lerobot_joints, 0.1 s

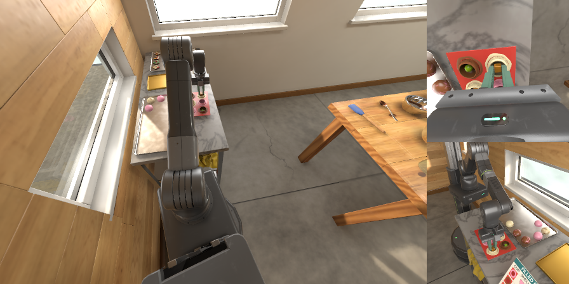R joints 17 69 42 0 69 -1, 717 -265 48, 0 0 -100, -27 -96 0, 16. Torso joints 462. Base. Camera -100 -28 692, 52 -21 -83, -37 -93 0
{"j1.pos": 16.7, "j2.pos": 68.6, "j3.pos": 41.7, "j4.pos": 0.2, "j5.pos": 69.3, "j6.pos": -1.1, "grip.pos": 15, "t1.pos": 462.3, "forward.pos": 0.0, "left.pos": 0.0, "turn_left.pos": 0.0}

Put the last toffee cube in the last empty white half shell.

{"j1.pos": 16.7, "j2.pos": 68.7, "j3.pos": 41.6, "j4.pos": 0.2, "j5.pos": 69.5, "j6.pos": -1.1, "grip.pos": 28, "t1.pos": 462.3, "forward.pos": 0.0, "left.pos": -0.1, "turn_left.pos": 0.0}
